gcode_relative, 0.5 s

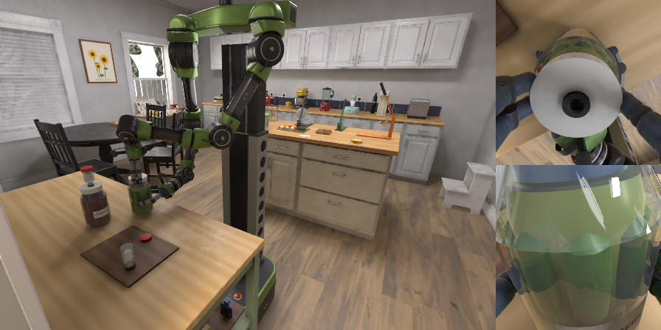R 449 -184 929, 86 -48 -17, -49 -87 0, 81, tips 0 -46 145, 12 51 146, -12 53 146. L 440 -185 1031, 0 0 -100, -61 -79 0, 66, tips 0 41 145, 12 -42 147, -12 -42 147. Base. Camera 998 704 1438, -80 -49 -35, -52 85 1

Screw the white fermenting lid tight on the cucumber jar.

T1 G91 G1 X0.0 Y0.0 Z0.0 A0.0 B0.0 C0.0 S66.8
T2 G91 G1 X-0.4 Y0.6 Z-0.1 A-0.1 B-0.1 C-8.3 S69.9
T2 M100 (thumb) 0.0 18.9 2.0
T2 M100 (index) 0.0 -15.2 1.0
T2 M100 (middle) 0.0 -16.3 1.0
